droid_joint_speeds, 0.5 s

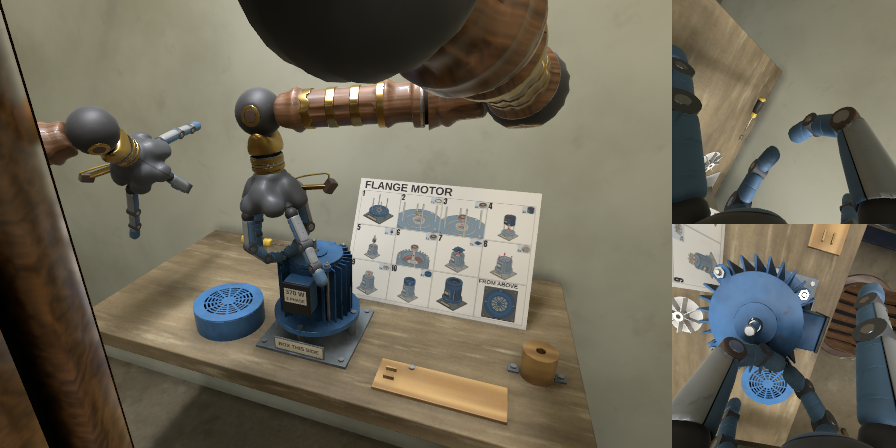R joints 18 78 -100 116 74 -91 -50, 490 57 192, 3 -8 -100, -86 50 -6, 3, tips 0 -11 162, 127 0 172, 0 12 163, -116 0 177. L joints 97 60 -111 146 5 -81 -49, 581 410 290, 78 26 -57, -6 94 34, 24, tips 0 22 163, 144 0 160, 0 -22 163, -146 0 157. Torso joints 418. Base. Camera -138 -316 569, 85 35 -39, 37 -93 -2

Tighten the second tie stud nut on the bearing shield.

[0.03, -0.02, 0.01, 0.03, -0.05, 0.00, 0.35, 1.00, 0.000, 0.000, -0.002, 0.000, 0.000, 0.000, 0.000, 0.000, 0.002, 0.000, 0.000, 0.000, 0.00, 0.00, 0.00, 0.00, 0.00, 0.00, 0.00, 0.87, 0.000, 0.000, 0.000, 0.000, 0.000, 0.000, 0.000, 0.000, 0.000, 0.000, 0.000, 0.000, -0.001, 0.000, 0.000, 0.000]
